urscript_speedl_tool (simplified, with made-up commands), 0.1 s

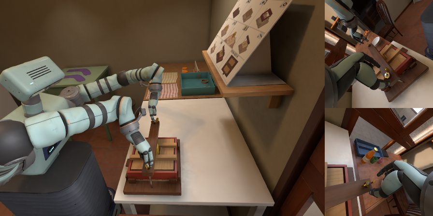R -96 473 398, 0 100 0, 57 0 -82, 26, tips 9 13 104, 13 65 105, 6 37 58. L -79 476 665, 0 100 0, 10 0 100, 29, tips 14 -12 104, 12 -69 106, 6 -37 57. Base. Camera 1455, -4 55 84, 100 8 0

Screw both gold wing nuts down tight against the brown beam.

right: speedl(in_tool([-0.055, 0.010, -0.060, 0.00, 0.00, -0.90]), a=5)
right: rq_move(130)
right: set_thumb([0.000, 0.000, 0.000])
right: set_index([0.000, 0.000, 0.000])
right: set_middle([0.000, -0.002, 0.011])
left: speedl(in_tool([0.021, 0.035, -0.054, 0.00, 0.00, -0.88]), a=5)
left: rq_move(124)
left: set_thumb([0.000, 0.000, 0.000])
left: set_index([0.000, 0.000, 0.000])
left: set_middle([0.000, 0.002, 0.011])
set_base([0.000, 0.000, 0.00])
